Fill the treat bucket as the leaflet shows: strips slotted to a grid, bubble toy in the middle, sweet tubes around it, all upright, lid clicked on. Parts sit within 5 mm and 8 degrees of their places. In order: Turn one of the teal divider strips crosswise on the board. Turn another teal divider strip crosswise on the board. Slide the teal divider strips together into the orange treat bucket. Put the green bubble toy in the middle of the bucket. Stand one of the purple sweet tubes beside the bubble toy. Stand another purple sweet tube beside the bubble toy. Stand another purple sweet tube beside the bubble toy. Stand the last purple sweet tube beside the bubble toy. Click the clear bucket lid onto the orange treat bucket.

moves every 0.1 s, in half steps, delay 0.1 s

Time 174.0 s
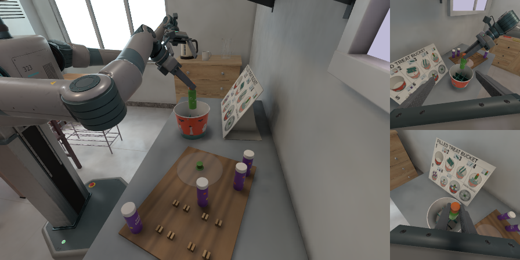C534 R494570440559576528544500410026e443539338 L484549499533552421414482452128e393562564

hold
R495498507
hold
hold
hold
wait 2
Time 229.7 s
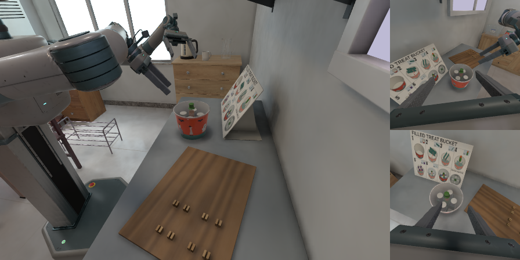C534 R469569433562579505508500400080e443519346 L484549499533552421414482452128e393562564

hold
hold
R497498496
hold
hold
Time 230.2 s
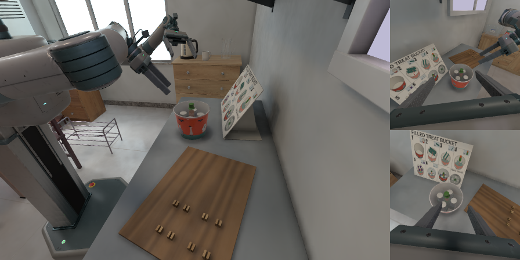C534 R469569433561579505508500400080e443519346 L484549499533552421414482452128e393562564

hold
hold
hold
hold
hold
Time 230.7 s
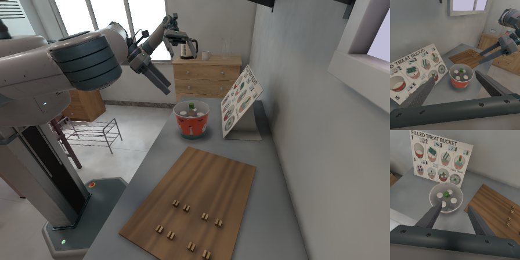C534 R469569432561579505508500400080e443519346 L484549499533552421414482452128e393562564

done
